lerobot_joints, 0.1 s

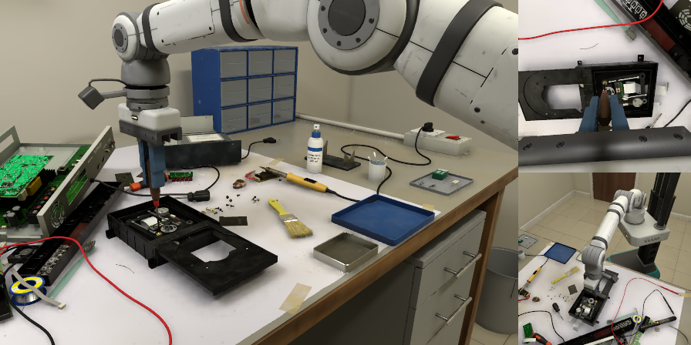R joints -50 61 39 0 80 -88, 539 563 126, 0 0 -100, 67 74 0, 15. Torso joints 402. Camera -95 372 363, 94 2 -33, 3 -100 1
{"j1.pos": -49.7, "j2.pos": 60.6, "j3.pos": 39.3, "j4.pos": -0.2, "j5.pos": 79.9, "j6.pos": -87.9, "grip.pos": 14, "t1.pos": 401.9}

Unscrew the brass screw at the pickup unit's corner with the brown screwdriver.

{"j1.pos": -49.7, "j2.pos": 61.0, "j3.pos": 38.6, "j4.pos": -0.3, "j5.pos": 80.3, "j6.pos": -57.9, "grip.pos": 5, "t1.pos": 401.9}
